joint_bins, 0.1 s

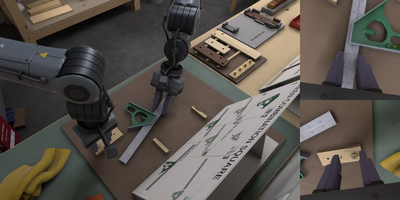R joints 86 25 -99 72 -83 6 -44, 535 -185 72, -14 1 -99, 1 -100 -1, 35. L joints 88 26 -116 87 -37 5 -102, 543 44 28, 12 -42 -90, -96 -26 0, 25. Torso joints 623. Base. Camera 850 -277 622, -47 42 -78, 68 73 -1

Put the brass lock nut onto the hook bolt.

130 126 121 125 131 134 128 95 128 128 128 128 128 128 128 0 129 128 128 128
